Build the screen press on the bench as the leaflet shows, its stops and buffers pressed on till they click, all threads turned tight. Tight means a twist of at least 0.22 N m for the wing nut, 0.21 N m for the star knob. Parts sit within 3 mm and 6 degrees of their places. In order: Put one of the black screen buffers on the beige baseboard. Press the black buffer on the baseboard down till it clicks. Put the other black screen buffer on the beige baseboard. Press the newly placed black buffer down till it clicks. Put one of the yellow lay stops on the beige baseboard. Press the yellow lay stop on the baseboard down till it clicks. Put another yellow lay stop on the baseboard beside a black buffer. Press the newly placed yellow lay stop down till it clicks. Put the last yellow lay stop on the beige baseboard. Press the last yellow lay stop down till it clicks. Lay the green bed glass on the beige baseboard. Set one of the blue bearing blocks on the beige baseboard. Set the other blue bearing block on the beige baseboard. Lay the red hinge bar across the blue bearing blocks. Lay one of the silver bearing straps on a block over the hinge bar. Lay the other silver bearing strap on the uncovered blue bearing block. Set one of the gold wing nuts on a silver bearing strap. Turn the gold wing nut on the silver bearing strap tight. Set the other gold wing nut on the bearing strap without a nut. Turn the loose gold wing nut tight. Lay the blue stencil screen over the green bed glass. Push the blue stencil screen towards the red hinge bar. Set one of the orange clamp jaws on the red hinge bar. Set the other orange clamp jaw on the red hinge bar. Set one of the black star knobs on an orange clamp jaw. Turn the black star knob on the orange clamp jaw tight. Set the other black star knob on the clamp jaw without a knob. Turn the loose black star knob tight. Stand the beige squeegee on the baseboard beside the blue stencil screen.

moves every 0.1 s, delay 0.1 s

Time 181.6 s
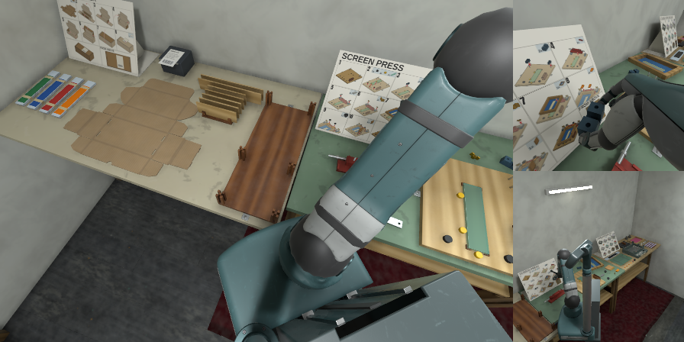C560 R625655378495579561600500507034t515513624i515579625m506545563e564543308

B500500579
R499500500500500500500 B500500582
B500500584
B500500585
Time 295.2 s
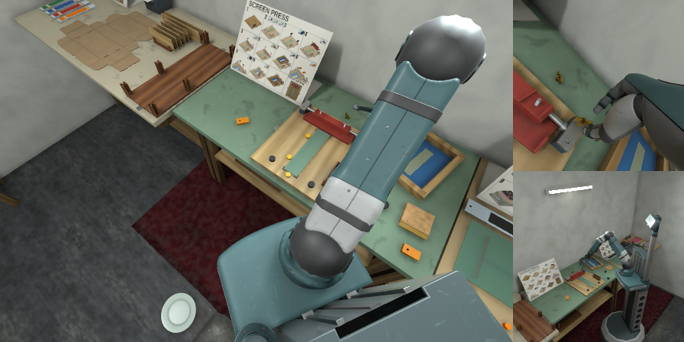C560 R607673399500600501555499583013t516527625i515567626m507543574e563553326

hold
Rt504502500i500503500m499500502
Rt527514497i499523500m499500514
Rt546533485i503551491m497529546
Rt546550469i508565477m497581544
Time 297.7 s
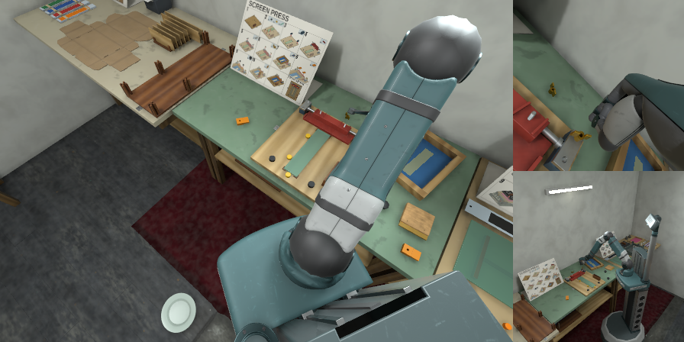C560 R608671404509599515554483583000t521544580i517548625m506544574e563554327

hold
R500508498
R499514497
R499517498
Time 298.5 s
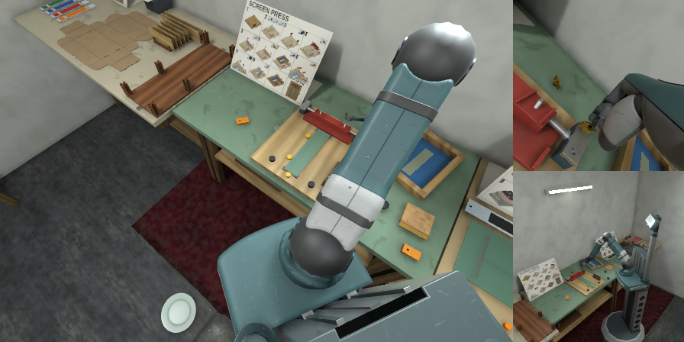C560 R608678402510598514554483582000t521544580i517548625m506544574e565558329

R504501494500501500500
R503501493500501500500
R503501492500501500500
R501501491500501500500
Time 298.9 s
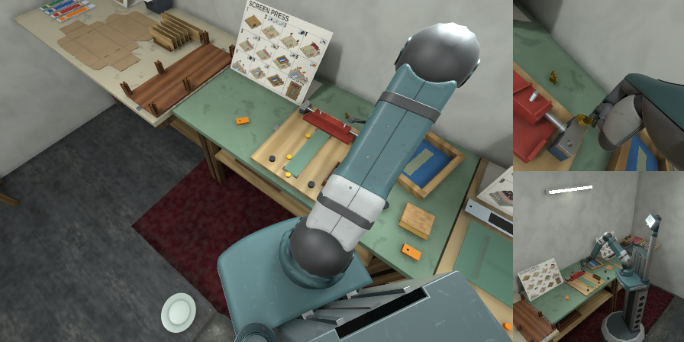C560 R610678399510598514555483581000t521544580i517549625m506544574e566557328

R499501490
R496501491
R494501493i501497499
R491501496500499500500i501496499
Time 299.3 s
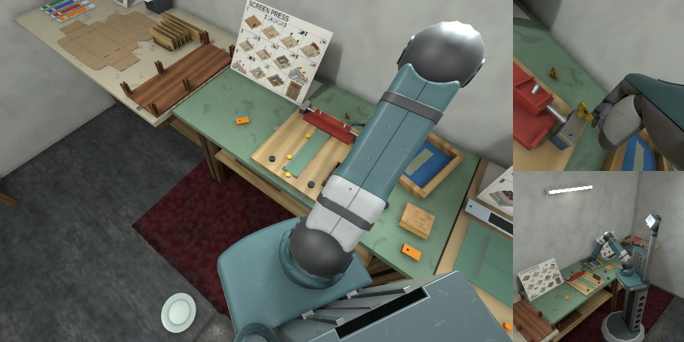C560 R609678396510598514556482581000t521544580i517551625m506544574e566556327

R490501498i501495498
R490501501500498500500
R489501505500498500500i501494498
R490501507500498500500i500499500
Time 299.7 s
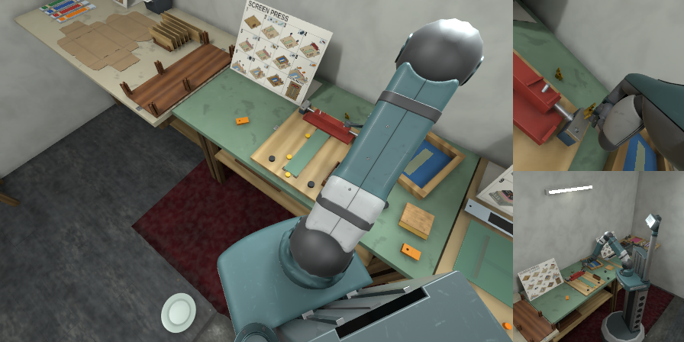C560 R606678396510598515554482582000t521544580i518546624m506544574e564555327

R492501509500498500500i500499500
R495501510500498500500
R497502511i500501500
R500501511500499500500i500501500
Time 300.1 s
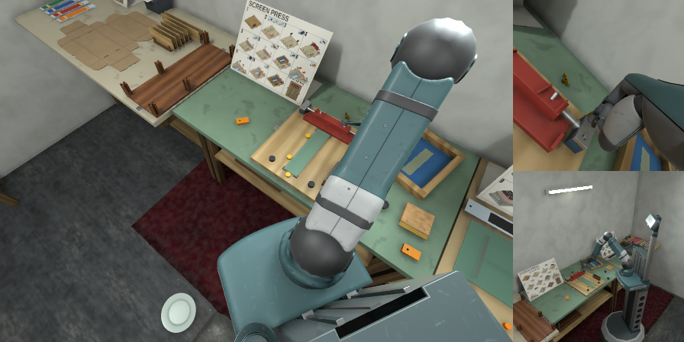C560 R603678399509598515552483583000t521544580i518544623m506544574e563556328

R503501511i500501500
R506501509
R509501507i499503501
R510501503500501500500i499504501
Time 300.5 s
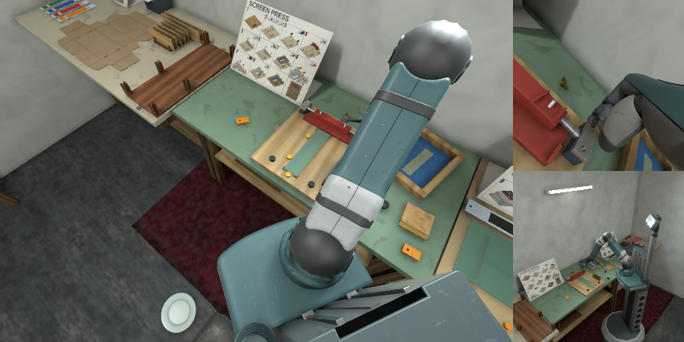C560 R605678402509598515552483584000t521543581i518542622m506544574e564557330

R510501500500502500500i499505502
R509501497500502500500
R508501494500502500500i499505502
R507501493i499506502
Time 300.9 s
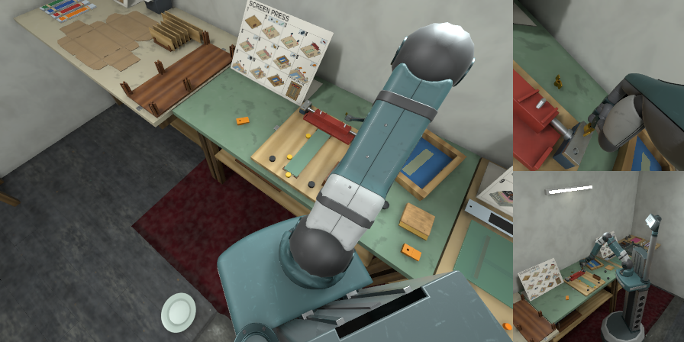C560 R608678402510599514554483583000t521544580i518545624m506544574e565558330

R505501493500501500500i499506502
R504502492500501500500i499504501
R503502492500501500500
R501501491500501500500
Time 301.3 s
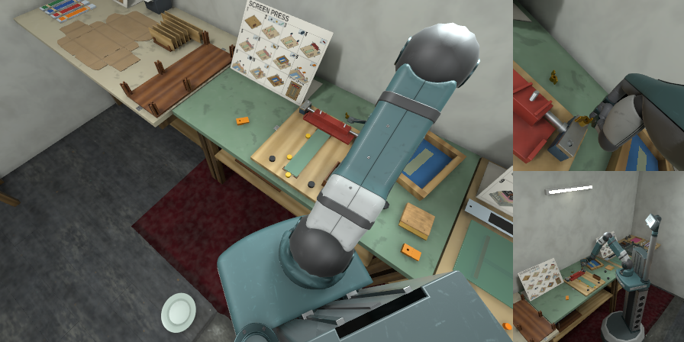C560 R610678399510598514555483582000t521544580i516552626m506544574e566557329

R499501490500501500500i500499500
R496501491
R493501493i500497499
R491501496500499500500i500497499
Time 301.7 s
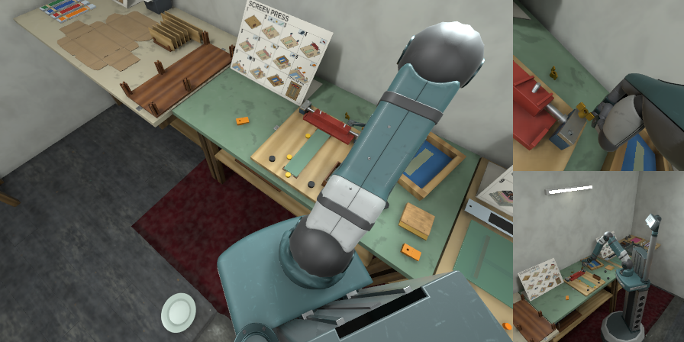C560 R609678396510598514556482581000t521544580i516554626m506544574e566556327

R490501499500498500500i500497499
R490501502500498500500i500497499
R490501505500498500500i501495498
R489501508500498500500
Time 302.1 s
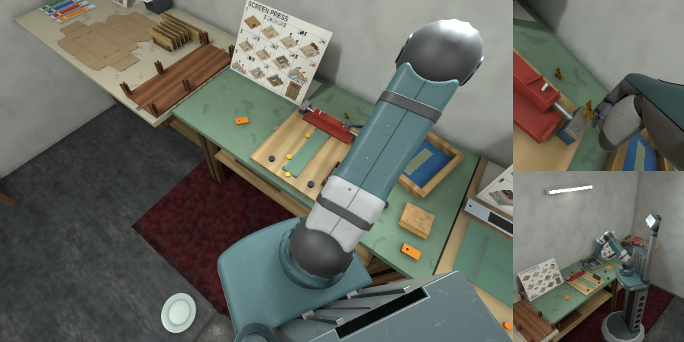C560 R606678396510598514555482582000t521544580i516552626m506544574e564555328

R489502511500498500500
R492502513500498500500
R497502512500498500500i500501501
R501502512
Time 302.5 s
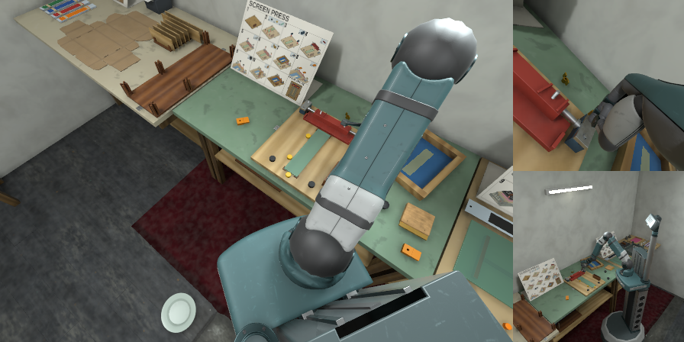C560 R604678399509598515553483583000t521544580i518545623m506544574e564556328

R503501511i500501501
R506501510i500501500
R508501508i499503501
R510501504500501500500i499503501
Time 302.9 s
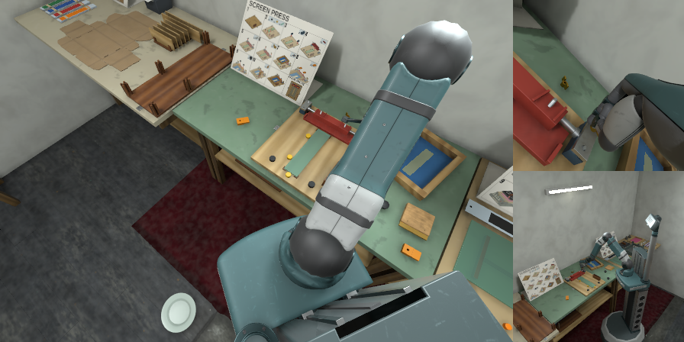C560 R605679402509598515552483584000t521544580i519541622m506544574e564557330

R510501500500502500500i499505502
R509501497i499505502
R508501494500502500500i499506502
R507502493
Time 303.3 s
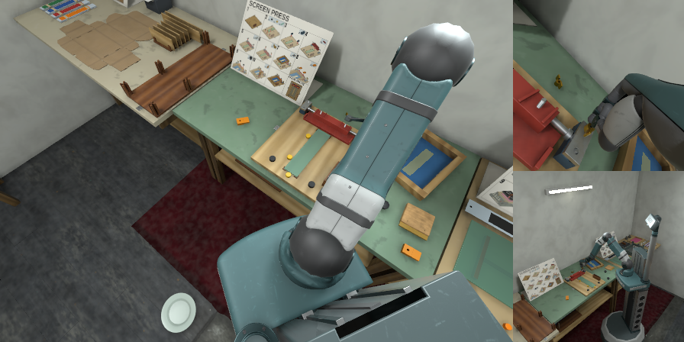C560 R608678402510598514554483583000t521544580i518544623m506544574e565558330

R505502493500501500500i499503501
Ri499503501
hold
hold
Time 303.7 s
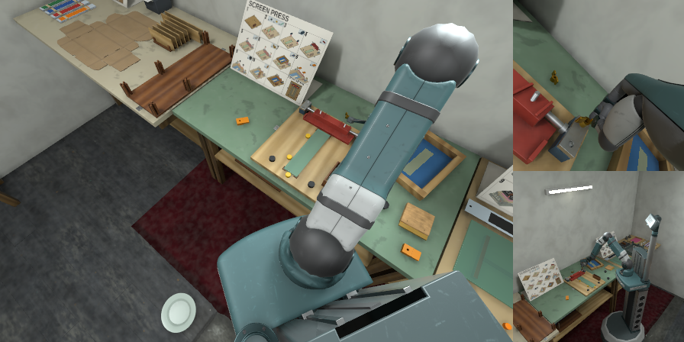C560 R610679400510598514555483582000t521544580i517551625m506544574e566558329

R500501500
hold
R501501497500501500500i500498499
R502501494i500497499
R501501491500501500500i500495499
R499500490i501494498
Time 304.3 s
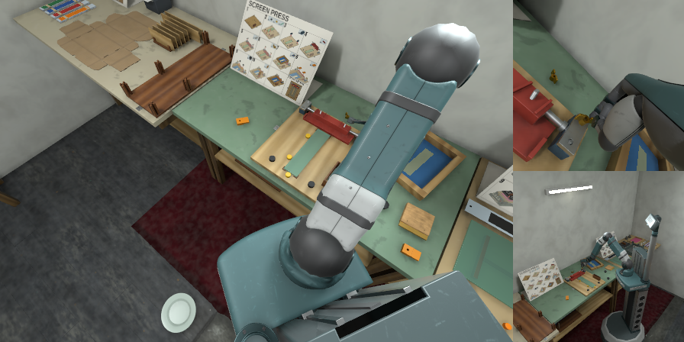C560 R610679399510598514556483581000t521544580i517551625m506544574e566557328

R496501491
R494501493i501493497
R492501496500499500500i501491497
R490501498
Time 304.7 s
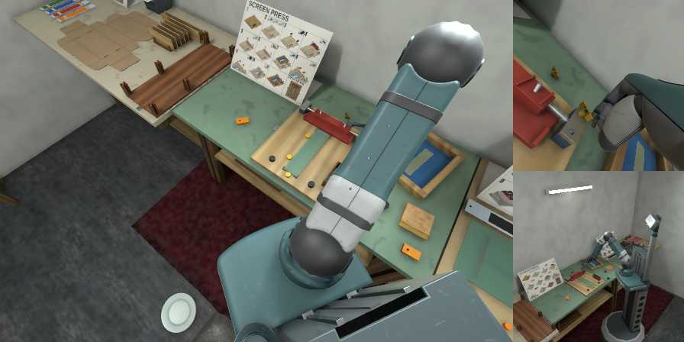C560 R609679396510598514556483581000t521544580i517549624m506544574e566556327

R489501502500498500500i502490496
R490501505500498500500i501494497
R491501507500498500500
R493501508500498500500
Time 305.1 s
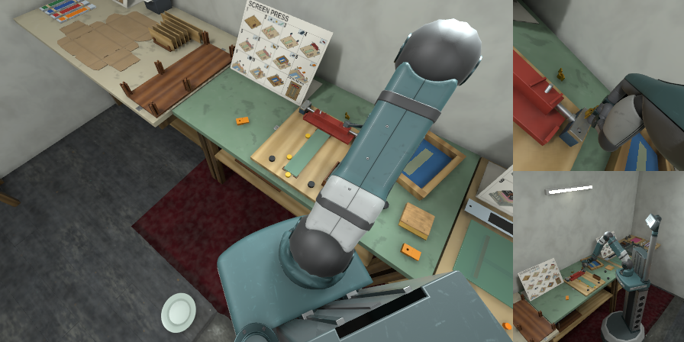C560 R605679396510598515554483582000t521544580i519541622m506544574e564555328

R495502509500498500500i500501500
R498502510
R500502510500499500500
R503501510
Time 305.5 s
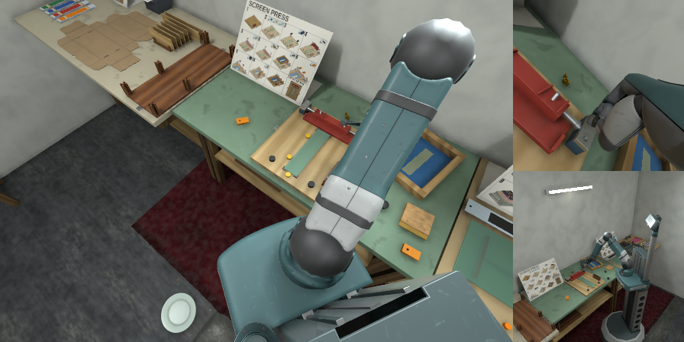C560 R603679400509598515552483583000t521544580i519539620m506544574e563556329

R506501508500500500500
R508501507500501500500
R509502503i499503502
R510502500500502500500
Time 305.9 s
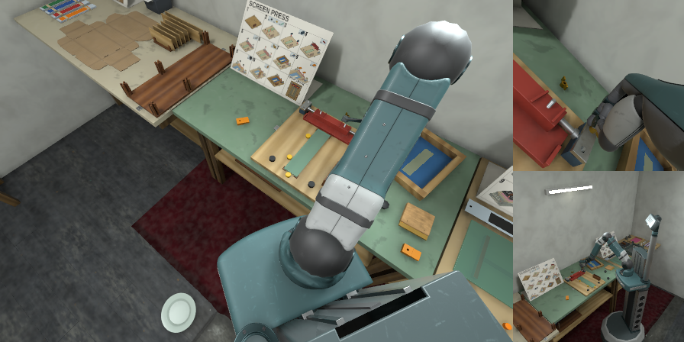C560 R605679403509599514552483584000t521544580i519538619m506544574e564558330

R510502496
R509502494500502500500
R507502492i499504502
R506503491500501500500
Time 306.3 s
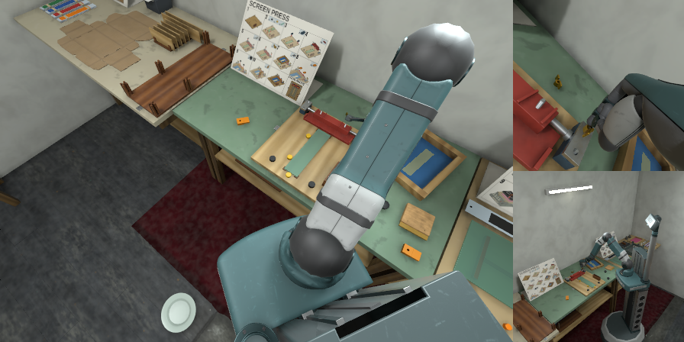C560 R609678402510598514554483582000t521544580i519538620m506544574e566558329

R505503490500501500500i499504501
R505504490500501500500i499504501
R503504489500501500500
R499502490i499501500
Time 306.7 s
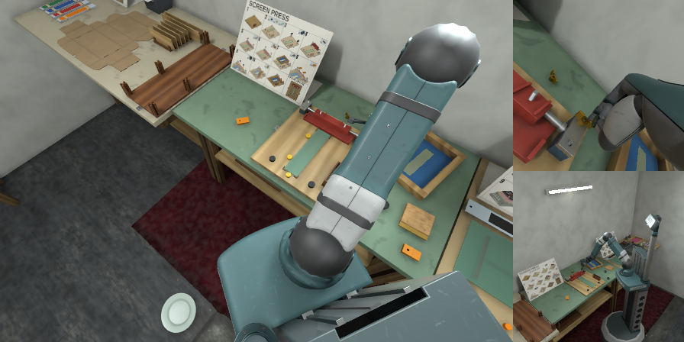C560 R610679399510598515556482581000t521544580i518544622m506544574e566557328

R494501492i499500500
R492501493i501494498
R491501496500499500500i501491497
R490501498499498500500i502489496
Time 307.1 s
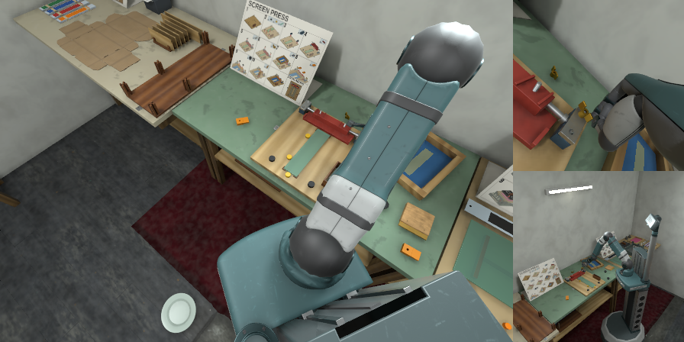C560 R609679396510598515556482581000t521544580i517549624m506544574e566556327

R490501502i501492497
R490501504500498500500i501493496
R491501507500498500500
R493501508500498500500i501497498
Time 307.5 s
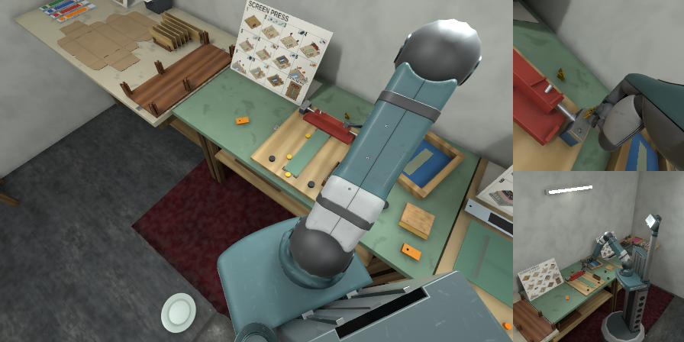C560 R605679396510598514554483582000t521544580i519540621m506544574e564556328

R496502509
R499502510500499500500i499502502
R502501510i500502502
R504501510i500502502
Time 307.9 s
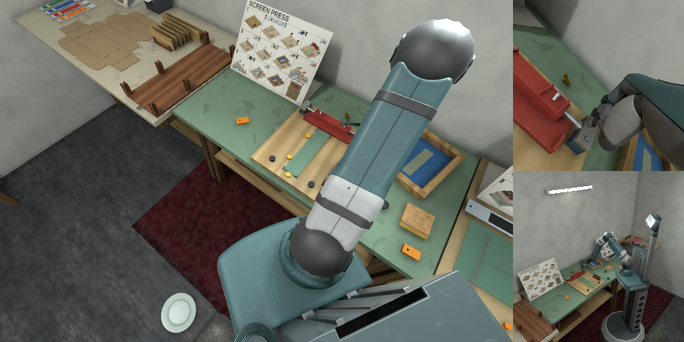C560 R603679400509599514552483584000t521544580i519534617m506544574e564556329

R507501509i500501501
R511500508i500503502
R514500504500502500500i499503502
R516500501501502500500i499506504
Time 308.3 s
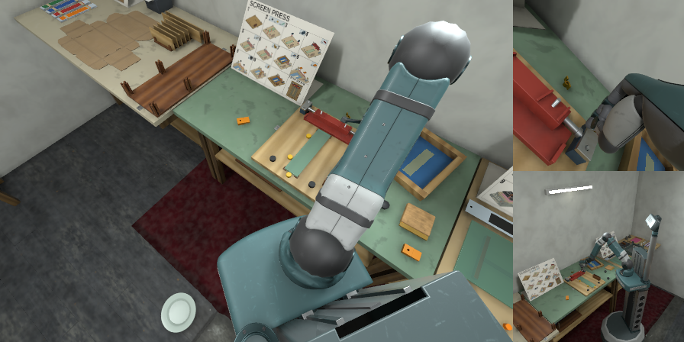C560 R605679402509599514552483584000t521542581i520531616m506544574e565558330

R519500500501502499500
R522501500501502499500i499508504
R522500498501502500500t500502500i497514507
R518500502502502500500t499501500i495517509
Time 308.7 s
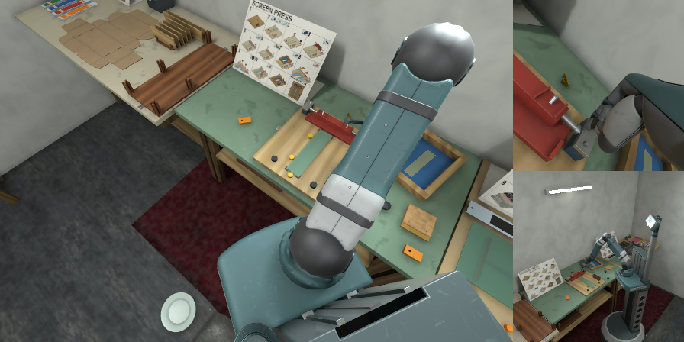C560 R608679399509599513554484583000t521541581i521527613m506544574e568557329

R507504505500501500500i496512505
R497502498t500501500i496508502
R496500492i496507502
R498501492t500501499i496507502
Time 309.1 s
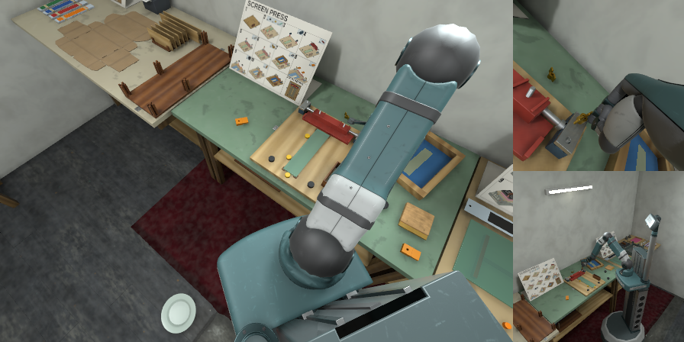C560 R610679399510598514556483581000t521542581i518544623m506544574e567558328

R496502493t500502499i499503501
R493501494
R492501495500499500500
R493501497
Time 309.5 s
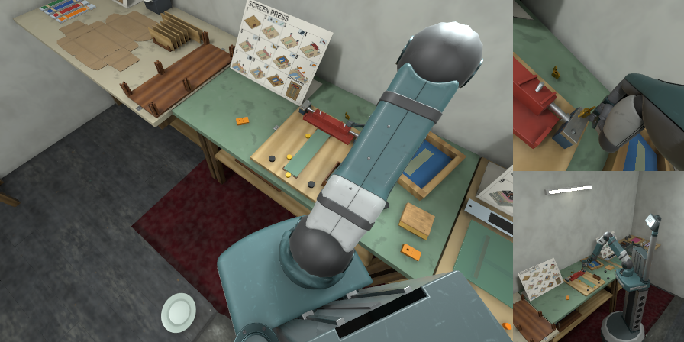C560 R608679396510598514556482581000t521544580i517547624m506544574e566556328

R495501499i500501500
R497501500
hold
Ri500502501
